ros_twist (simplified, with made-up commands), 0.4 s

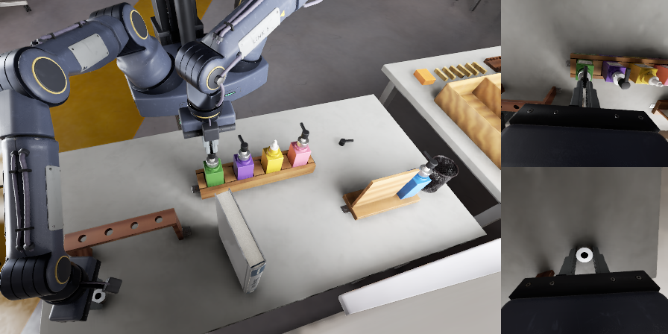R 605 -449 14, 0 0 -100, 92 -39 0, 30. L 435 -101 179, -1 0 -100, 18 98 0, 6. Base. Camera 826 -215 693, -48 28 -83, 44 90 5

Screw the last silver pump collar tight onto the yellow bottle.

right_twist: {linear: {x: 0.000, y: 0.000, z: 0.000}, angular: {x: 0.00, y: 0.00, z: 0.00}}
right_gripper: {position: 0.020}
left_twist: {linear: {x: 0.000, y: 0.000, z: -0.016}, angular: {x: 0.00, y: 0.00, z: 0.00}}
left_gripper: {position: 0.007}
cmd_vel: {linear: {x: 0.000, y: 0.000}, angular: {z: 0.000}}
